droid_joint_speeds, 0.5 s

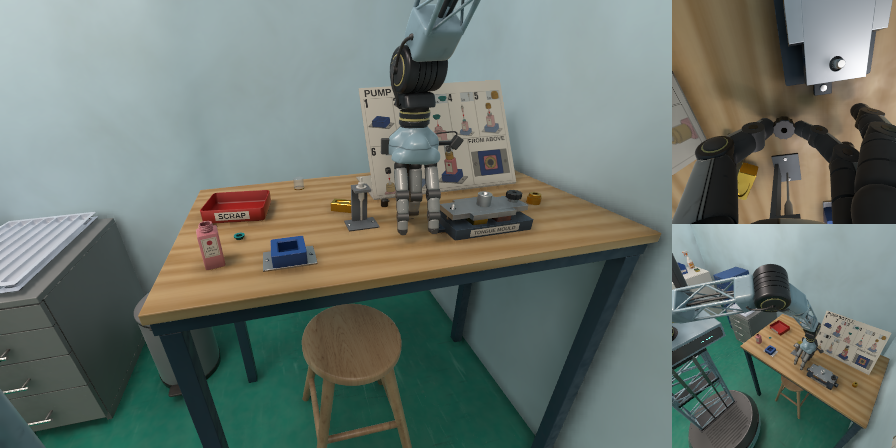R joints -39 75 32 85 123 -38 16, 412 633 38, 0 0 -100, -12 -99 0, 25, tips 0 -25 176, 30 95 176, 0 23 178, -30 94 176. Torso joints 770. Base. Camera 183 -10 338, 9 89 -45, 99 -12 -4

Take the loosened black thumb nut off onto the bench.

[-0.02, 0.04, -0.02, -0.04, 0.01, 0.01, 0.03, 0.83, 0.000, -0.021, 0.006, 0.000, 0.000, 0.000, 0.000, 0.031, 0.010, 0.000, 0.000, 0.000, 0.003, 0.000, 0.000, 0.000]
